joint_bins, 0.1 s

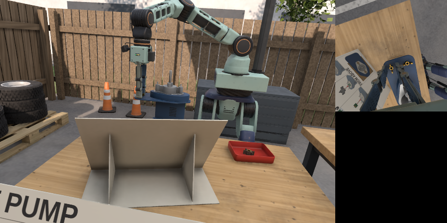R joints 79 62 64 77 -56 74 -102, 445 -422 259, 0 0 -100, -100 3 0, 28. Torso joints 388. Base. Camera 1276 -177 479, -93 -14 -33, -17 98 7

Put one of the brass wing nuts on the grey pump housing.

128 128 128 128 128 128 128 1 128 128 128 128
